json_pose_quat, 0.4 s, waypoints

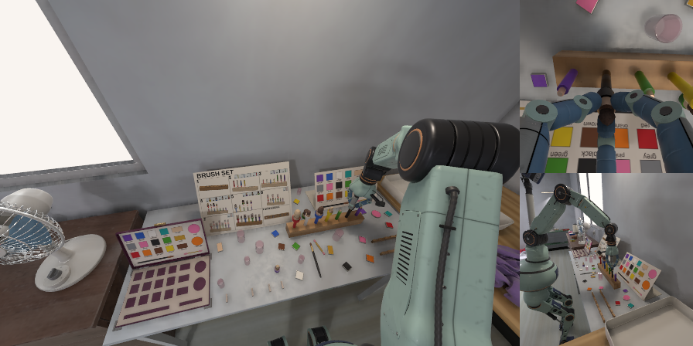R 439 -303 121, 0 0 -100, 47 88 0, 11, tips 0 -14 146, 12 7 146, -12 7 146. Base. Camera 56 193 730, 73 -15 -67, -20 -98 0
{"arm": {"position": [0.439, -0.303, 0.121], "rotation": [0.003, 0.242, 0.970, -0.001], "gripper": 0.011, "thumb": [0.000, -0.014, 0.146], "index": [0.012, 0.007, 0.146], "middle": [-0.012, 0.007, 0.146]}, "base": [0.000, 0.000, 0.000]}

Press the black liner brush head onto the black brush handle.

{"arm": {"position": [0.438, -0.303, 0.112], "rotation": [-0.004, 0.242, 0.970, 0.001], "gripper": 0.000, "thumb": [0.000, 0.001, 0.138], "index": [-0.007, -0.006, 0.134], "middle": [0.005, -0.003, 0.135]}}
